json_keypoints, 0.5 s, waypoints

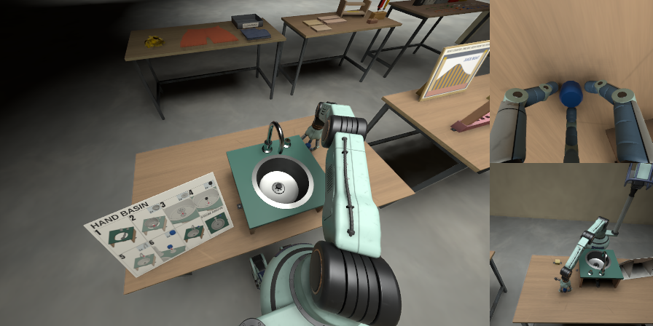R 559 -362 25, -1 1 -100, -65 76 1, 48, tips 0 -32 146, 28 16 147, -28 16 146. Base. Camera 41 190 784, 54 -16 -83, -28 -96 0
{"arm": {"points": [560.6, -362.7, 145.1, 581.7, -387.7, 24.7, 537.3, -335.9, 25.5], "thumb": [0.0, -31.9, 146.4], "index": [28.1, 15.6, 146.9], "middle": [-27.8, 16.4, 146.4]}, "base": [0.0, 0.0, 0.000]}

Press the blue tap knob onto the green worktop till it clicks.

{"arm": {"points": [560.4, -362.6, 135.1, 578.7, -384.2, 14.8, 540.3, -339.5, 15.4], "thumb": [0.0, -26.9, 146.4], "index": [23.0, 13.6, 146.9], "middle": [-23.8, 13.4, 146.4]}, "base": [0.0, -0.2, 0.000]}
